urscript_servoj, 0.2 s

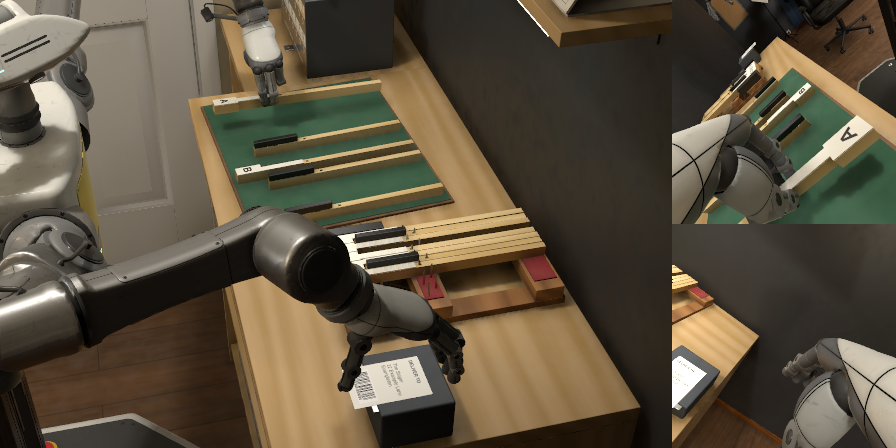R joints 47 127 -35 123 110 -54 25, 471 -511 287, 0 0 -100, 100 0 0, 104, tips 9 -10 133, 25 112 135, 7 113 135, -11 113 131. L joints 41 104 -46 109 138 -62 -81, 483 475 70, 14 1 -99, -8 100 -1, 7, tips 16 -38 134, 25 -61 135, 7 -62 135, -11 -46 60. Torso joints 593. Base. Camera 228 -1284 1152, 17 76 -63, 97 -23 -1
servoj([0.8264, 2.2227, -0.6172, 2.1387, 1.9242, -0.9376, 0.4384]) # right
rq_move(0) # right
set_thumb([0.009, -0.010, 0.133]) # right
set_index([0.025, 0.112, 0.135]) # right
set_middle([0.007, 0.113, 0.135]) # right
set_ring([-0.011, 0.113, 0.131]) # right
servoj([0.7161, 1.8166, -0.8032, 1.8963, 2.4064, -1.0757, -1.4150]) # left
rq_move(237) # left
set_thumb([0.016, -0.038, 0.134]) # left
set_index([0.025, -0.061, 0.135]) # left
set_middle([0.007, -0.062, 0.135]) # left
set_ring([-0.011, -0.046, 0.060]) # left
set_torso([0.593])
set_base([0.000, 0.000, 0.0000])

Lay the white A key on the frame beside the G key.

servoj([0.7627, 1.8220, -0.7646, 1.9257, 2.4001, -1.1077, -1.3299]) # left
rq_move(255) # left
set_thumb([0.017, -0.055, 0.129]) # left
set_index([0.024, -0.051, 0.132]) # left
set_middle([0.006, -0.054, 0.131]) # left
set_ring([-0.011, -0.047, 0.060]) # left
set_base([0.000, 0.000, -0.0003])
